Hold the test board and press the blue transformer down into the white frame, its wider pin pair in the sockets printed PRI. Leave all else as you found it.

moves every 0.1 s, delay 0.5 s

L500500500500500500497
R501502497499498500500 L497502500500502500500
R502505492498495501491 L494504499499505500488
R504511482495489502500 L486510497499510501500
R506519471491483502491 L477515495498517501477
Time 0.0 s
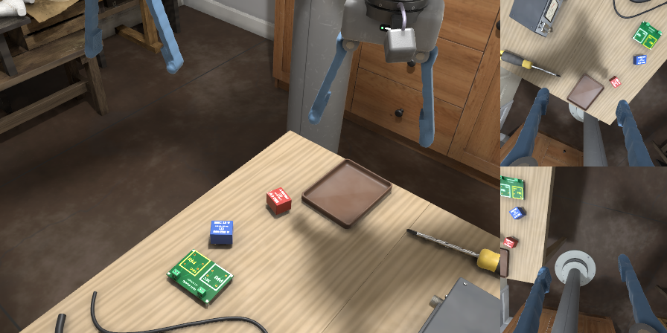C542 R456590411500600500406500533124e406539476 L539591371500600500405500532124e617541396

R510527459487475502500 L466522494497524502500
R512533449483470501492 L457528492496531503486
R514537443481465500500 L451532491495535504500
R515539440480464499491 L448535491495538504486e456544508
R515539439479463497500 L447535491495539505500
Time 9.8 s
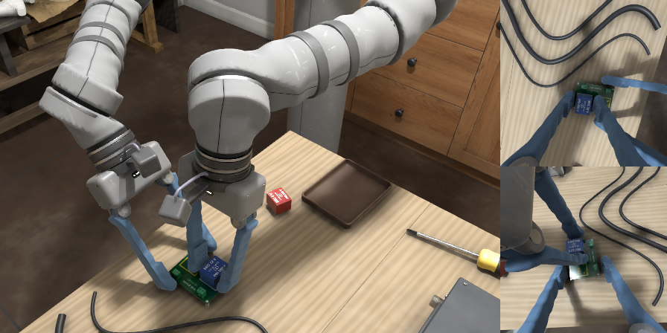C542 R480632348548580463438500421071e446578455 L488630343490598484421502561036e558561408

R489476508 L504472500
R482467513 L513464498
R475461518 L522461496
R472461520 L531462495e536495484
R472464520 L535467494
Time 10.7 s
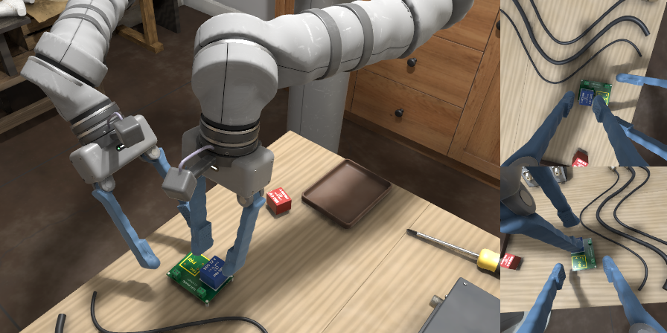C542 R475622351547580462438500421071e438577459 L491619342489598484421502561036e564560405

R499498501
hold
hold
hold
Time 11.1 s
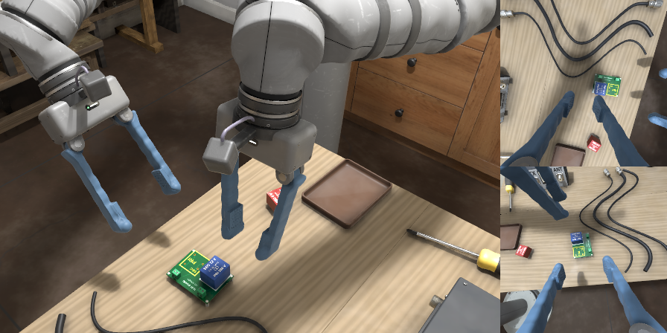C542 R467613357547580462438500421071e430575464 L502610341489598484421502561036e575559401

L500500500
hold
hold
hold
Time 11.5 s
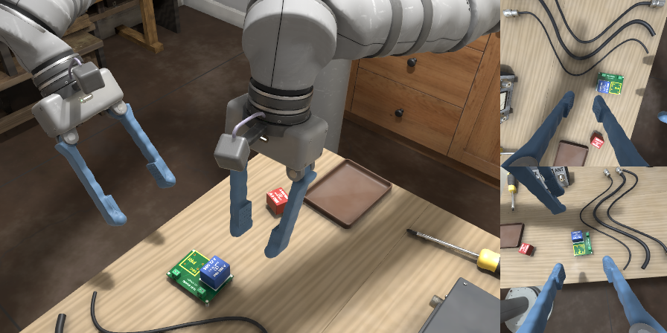C542 R466611358548580463439500421071e429574464 L503609341489598484421501561036e576559400

hold
hold
hold
hold
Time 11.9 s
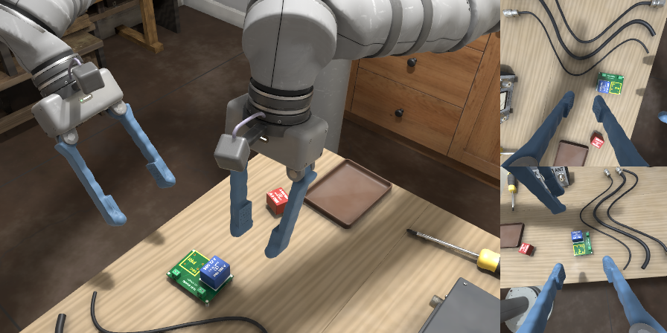C542 R466611358548580463439500421071e429574464 L503609341490598484421502561036e576559400

hold
hold
hold
hold
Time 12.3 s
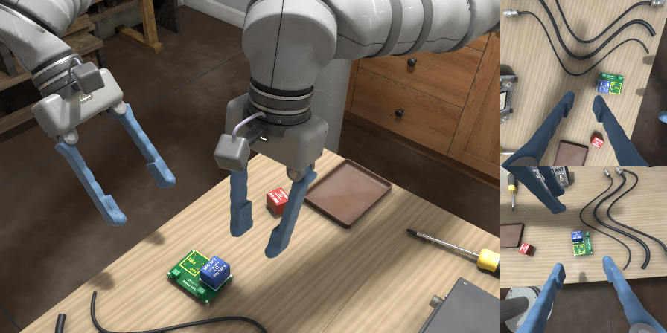C542 R466611358548580463439500421071e429574464 L503609341490598484421502561036e576559400

done
